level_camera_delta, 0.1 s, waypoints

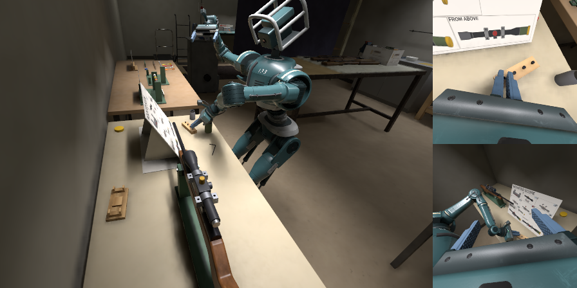R -59 158 1242, -16 36 -92, -97 8 21, 110. L -94 582 1061, -71 70 7, 10 0 100, 7. Base. Camera 629, 4 55 83, 100 -7 0

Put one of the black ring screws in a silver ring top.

R500500500 L500484497500500499493 B500500500
